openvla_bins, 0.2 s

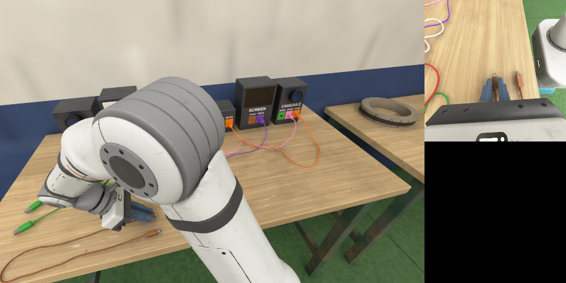R -183 208 571, 60 49 64, 32 58 -75, 12. Base. Head -12 38. Camera 530, 0 -79 -61

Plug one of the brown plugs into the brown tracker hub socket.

128 127 127 128 128 128 0 128 128 128 128 128
